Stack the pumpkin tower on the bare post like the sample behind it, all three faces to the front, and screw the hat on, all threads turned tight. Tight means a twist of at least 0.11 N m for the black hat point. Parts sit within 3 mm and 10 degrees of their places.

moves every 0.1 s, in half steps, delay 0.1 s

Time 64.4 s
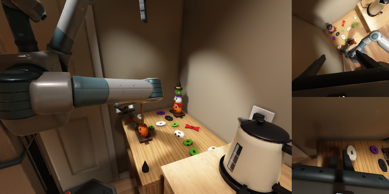C522 R469642490521576562596472501018e505553392 L501473483507600499491500400128e431443441

R502514494499500522500
R504514495
R501512496501500506500
hold
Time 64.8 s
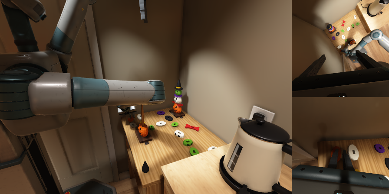C522 R469644489513578562598482502018e507554388 L501473483507600499491500400128e431443441

hold
R500506497
hold
hold
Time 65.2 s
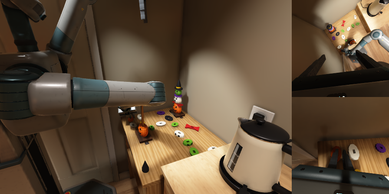C522 R469644489512577562599484501017e507555387 L501473483507600499491500400128e431443441

R500506497498500499497
hold
R501504498498500499497
hold
hold
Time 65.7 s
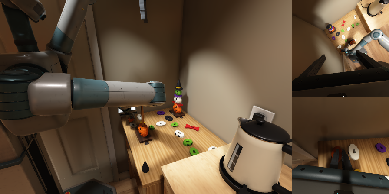C522 R469645489512577562599484501012e508555387 L501473483507600499491500400128e431443441

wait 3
R504482495498510499500e499490504
R507460490500522497500e500482507
R516442482501542498500e497486510
R522438471503560500500e491498516
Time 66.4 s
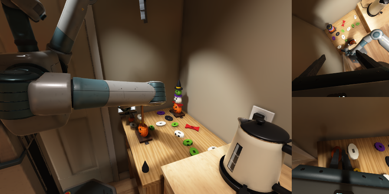C522 R470643489514578561599484498012e508554387 L501473483507600499491500400128e431443441

R533448463503574500500e483516520
R541458456504582498500e476526525
R547472451502586497500e470534530
R553486450501588498500e466538532
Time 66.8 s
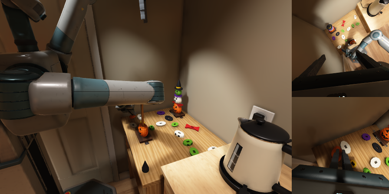C522 R474635484535577554592484464012e506555390 L501473483507600499491500400128e431443441

R556498452498590499500
R555508454497590500500
R552516454497584500500e464534531
R551518453499574502500e474514528
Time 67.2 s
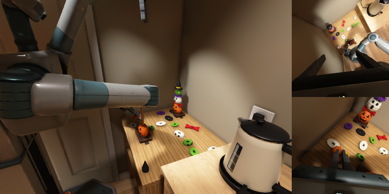C522 R483634477555577532565484426012e500561395 L501473483507600499491500400128e431443441

R545518454500556500500e490500513
R540516457500538500500
R527510468500522500500
hold
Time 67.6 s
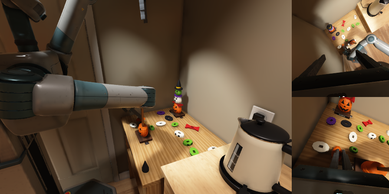C522 R490637470562578511537484408012e498562397 L501473483507600499491500400128e431443441

hold
hold
hold
R500508497
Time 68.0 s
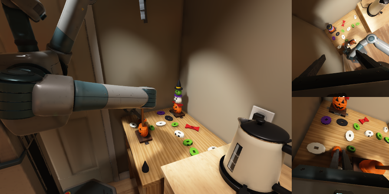C522 R492638468562578508532484407012e498563396 L501473483507600499491500400128e431443441

R501518496
R500524493
R501522496
hold
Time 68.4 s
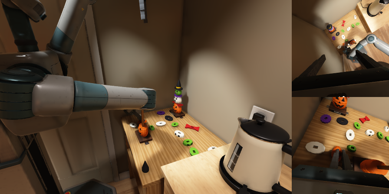C522 R493640468562578508532483407012e498564396 L501473483507600499491500400128e431443441

R500506497500500500506
hold
hold
hold
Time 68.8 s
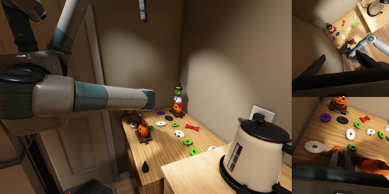C522 R493642467563578508532484407018e498565396 L501473483507600499491500400128e431443441

R498500499502500501500
R498502499512500504500
R500504497522500507500
R500498497521500506500
R500490497
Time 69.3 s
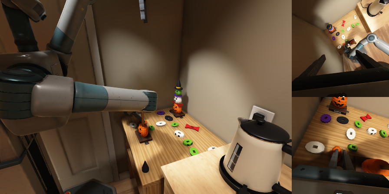C522 R493642467561578513533490406018e499566394 L501473483507600499491500400128e431443441

R498478499506500502500
R498470499
R498474499
hold
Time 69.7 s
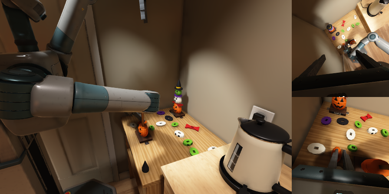C522 R493639467560579516533495406018e501566391 L501473483507600499491500400128e431443441

hold
hold
hold
R496502512503498510540
R493506522505498516540
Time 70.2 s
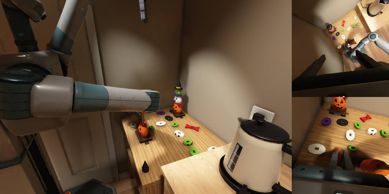C522 R493638467560579516533495406018e502565391 L501473483507600499491500400128e431443441

R493506522505498516538
R495502514504500511500
hold
R497498500
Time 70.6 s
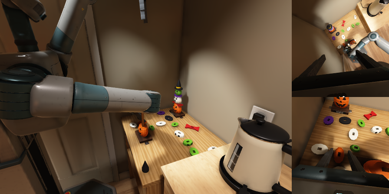C522 R492639470554582518534499406061e502565390 L501473483507600499491500400128e431443441

hold
hold
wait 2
R498510499
R498520499
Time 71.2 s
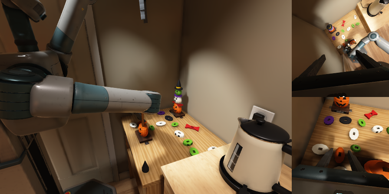C522 R492639471553583519533500406061e502565389 L501473483507600499491500400128e431443441

R498526499
R498524499
R498518499
R498514499
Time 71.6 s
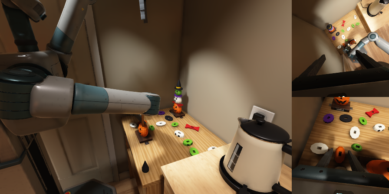C522 R492643471553583519533500406061e502568389 L501473483507600499491500400128e431443441

hold
hold
hold
R498498499500500500480
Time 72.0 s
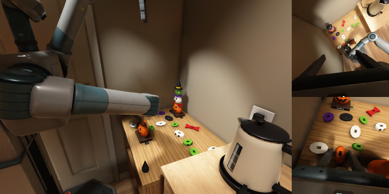C522 R492645471553583519533500406061e501569389 L501473483507600499491500400128e431443441

hold
hold
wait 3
R500470497
R498438496
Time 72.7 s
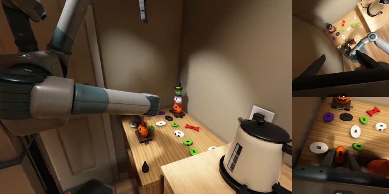C522 R492645471553583519533500406047e501569389 L501473483507600499491500400128e431443441

R499396492e525440496
R498368489499498502500e531420496
R499350482499494502500e536408489
R500344477499486502500e540404477
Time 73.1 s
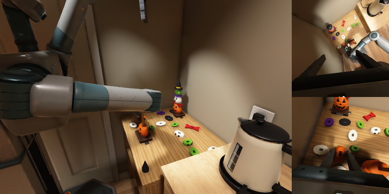C522 R492632470553583519534500406047e504562389 L501473483507600499491500400128e431443441

R500352473499464502500e552398451
R503364470500442500500e561402419
R501378468500422500500e566402392
R500388467500410500500 Le507504508
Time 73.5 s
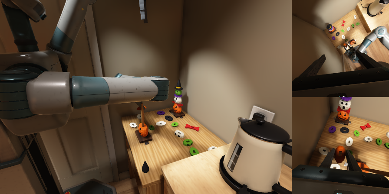C522 R492609467549583526547500412047e512546383 L501473483507600499491500400128e431443441

R499394464500404500500
R497398460500402500500
R497404455500402500500
R494410448502402501500
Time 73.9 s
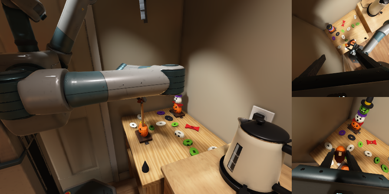C522 R492593461531584546583500445047e521532362 L501473483507600499491500400128e431443441

R494426435502404501500
R492442424503406502500
R491462413504412501500
R493480407504420501500e498508373
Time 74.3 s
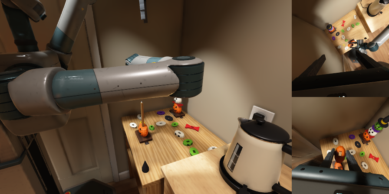C522 R492581452504584555600500493047e525525339 L501473483507600499491500400128e431443441

R498498410502440501500
R503506422500460500500
R504508448
R502504471
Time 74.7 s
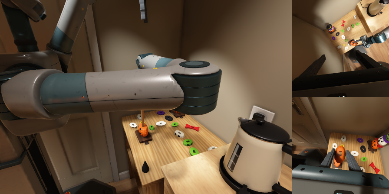C522 R492579438484583554596500529047e525526320 L501473482507600499491500400128e431443441

R498502489
hold
hold
hold
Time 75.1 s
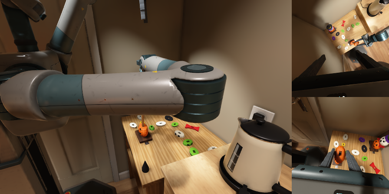C522 R492580434482583553594500533047e524527317 L501473482507600499491500400128e431443441

hold
hold
hold
R496498502
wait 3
R498510503
R498520503
R498526503
